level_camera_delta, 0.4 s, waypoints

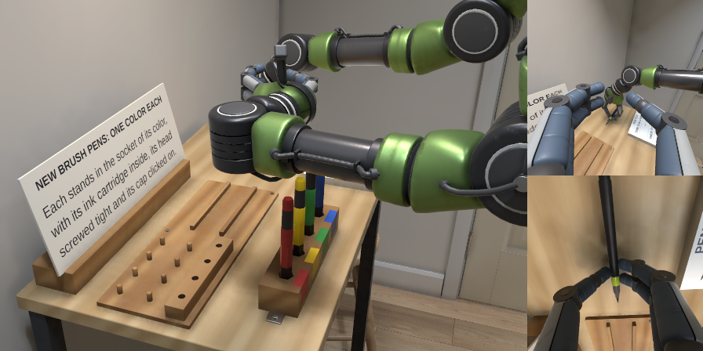R 4 564 1164, -1 100 1, 95 1 -32, 9, tips 0 -14 146, 12 12 146, -12 12 146. L 21 315 921, -10 0 100, 100 0 10, 30, tips 0 24 145, 12 -23 147, -12 -23 147. Base. Camera 585, 0 47 88, 100 -1 0

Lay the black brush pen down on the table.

R500513500498501500491t500508497i500494498m500495498 L501500500500500500499t500500500i500500500m500500500 B500500500
